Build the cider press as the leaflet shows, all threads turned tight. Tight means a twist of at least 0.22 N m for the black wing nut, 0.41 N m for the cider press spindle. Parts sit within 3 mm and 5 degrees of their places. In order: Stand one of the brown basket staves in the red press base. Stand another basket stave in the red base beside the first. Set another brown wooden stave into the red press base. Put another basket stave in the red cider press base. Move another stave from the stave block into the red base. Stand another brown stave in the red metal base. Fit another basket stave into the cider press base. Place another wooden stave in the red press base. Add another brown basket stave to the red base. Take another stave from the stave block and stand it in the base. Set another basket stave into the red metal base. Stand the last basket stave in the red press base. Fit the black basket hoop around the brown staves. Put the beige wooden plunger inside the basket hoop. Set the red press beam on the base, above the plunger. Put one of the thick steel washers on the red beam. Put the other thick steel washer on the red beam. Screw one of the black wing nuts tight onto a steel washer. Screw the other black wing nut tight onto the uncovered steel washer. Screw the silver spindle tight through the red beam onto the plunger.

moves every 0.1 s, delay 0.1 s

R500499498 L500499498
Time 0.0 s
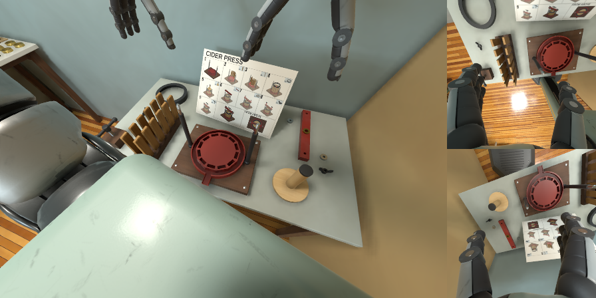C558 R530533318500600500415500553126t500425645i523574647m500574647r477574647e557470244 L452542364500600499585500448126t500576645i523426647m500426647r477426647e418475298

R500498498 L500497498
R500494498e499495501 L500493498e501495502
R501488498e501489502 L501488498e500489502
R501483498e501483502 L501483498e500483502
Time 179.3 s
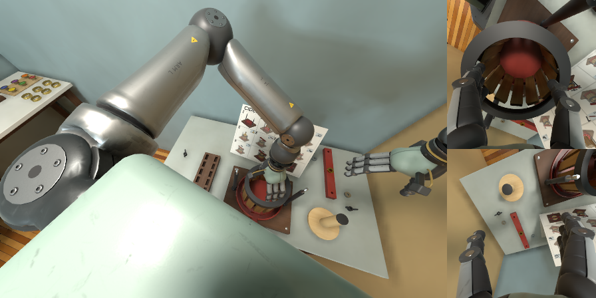C558 R618608291500600500415500553126t500425645i523574647m500574647r477574647e629509221 L545646302501600497478503597112t500557650i523431649m500427647r477432644e494536343

L498504499504500500500i500459473
L499502499503500500500i500459472r500474489
Li500458471r500471487
Lm500479488r500470486
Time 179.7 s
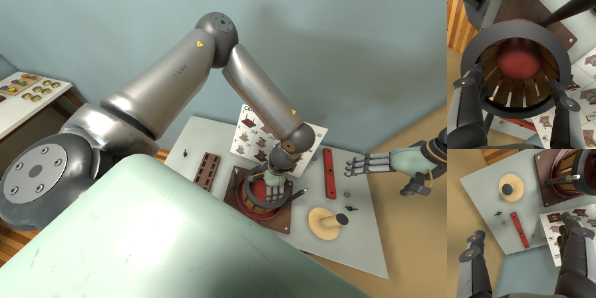C558 R618608291500600500415500553126t500425645i523574647m500574647r477574647e629509221 L545648302501600501478499598112t500557650i523430649m500427647r477431646e496537341

Lm500480489
Li500461472r500471485
L498498499i500462473r500471484
Li500464474
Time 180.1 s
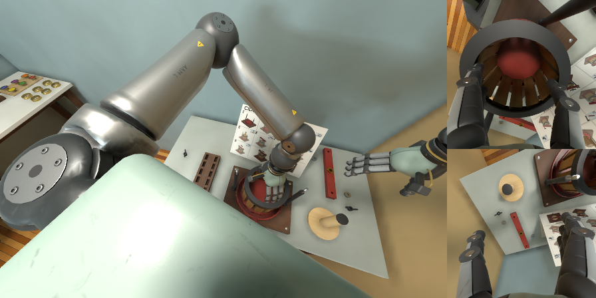C558 R618608291500600500415500553126t500425645i523574647m500574647r477574647e629509221 L545648302501600501478499598112t500555650i523429649m500426646r477429648e497537341

L498501500501500500500i500465475r500471483
L498504500i500467476r500470482
L499505499501500501500i500468477
L498506500t500541482i500480486m500489494r500479488
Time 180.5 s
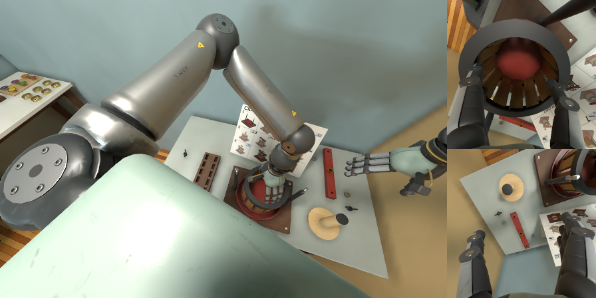C558 R618608291500600500415500553126t500425645i523574647m500574647r477574647e629509221 L545649302501600501478499598112t500555650i523427649m500425646r477429648e497538341

L498506500t500528491i500495494m500499499r500493496
L498506500t500525492i500495495m500501500r500494497
L498505499t500518495i500501499m500505501r500500499
L498505499t500512497i500502501m500504502r500500499
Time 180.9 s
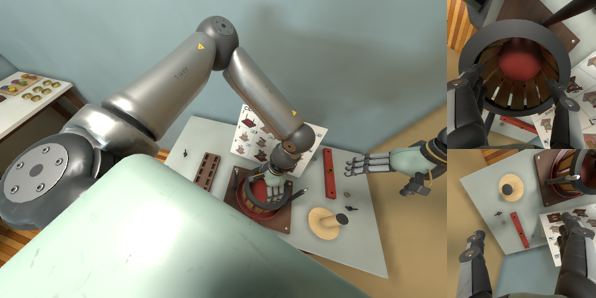C558 R618608291500600500415500553126t500425645i523574647m500574647r477574647e629509222 L545650301500600499478501598112t500555650i523430646m500426646r477430648e497538342

L498505499t500491500i500512503m500514504r500510502
L498505499t500470498i500522504m500523505r500520504
L498505498t500460495i500528504m500528504r500525504
Lt500468494m500521501r500519501
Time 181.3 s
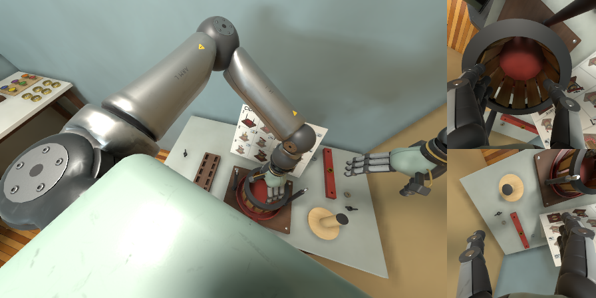C558 R618608291500600500415500553126t500425645i523574647m500574647r477574647e629509222 L546649301500600499478501598081t500542649i523434647m500443650r477444650e497539342

L497506500t500485495i500524502
Lt500491495i500526501m500509498r500509498
Lt500492495i500527499m500510497r500509497
Lt500522500i500521498m500502496r500502496
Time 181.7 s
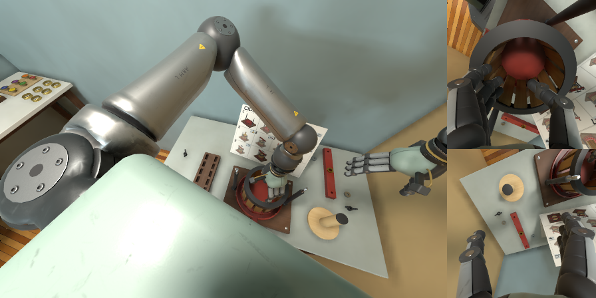C557 R618608291500600500415500553126t500425645i523574647m500574647r477574647e629509222 L546649300500600498478502597040t500518644i523443648m500460650r477461650e497538342

Lt500527502i500517498m500495497r500495497
Lt500529502i500495499m500489499r500489499
Lt500521501i500488501m500488500r500488500
Lt500516500i500486501m500488500r500488500
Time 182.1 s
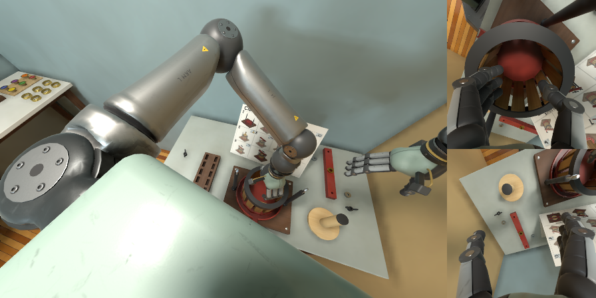C558 R618608291500600500415500553126t500425645i523574647m500574647r477574647e629509221 L545651300500600502478498598067t500542645i523459646m500457647r477457647e499539340

Lt500513500i500487500m500489500r500489500
hold
hold
hold
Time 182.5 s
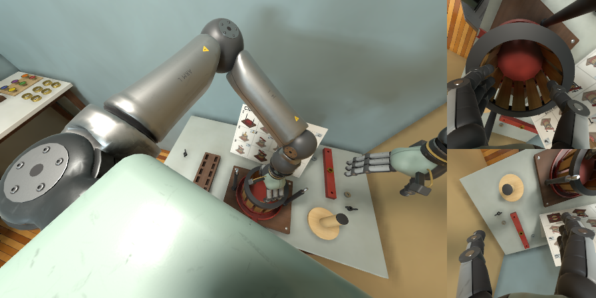C558 R618608291500600500415500553126t500425645i523574647m500574647r477574647e629509221 L545651300500600503478497598093t500556645i523445647m500445647r477445647e499539340

hold
hold
hold
hold
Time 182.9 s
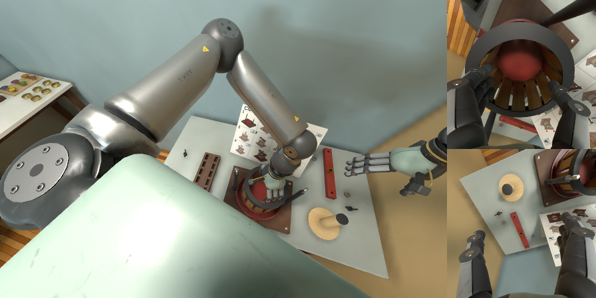C558 R618608291500600500415500553126t500425645i523574647m500574647r477574647e629509221 L545651300500600503478497598095t500557645i523444647m500444647r477444647e499539340

hold
hold
L498500500
L497500500
hold
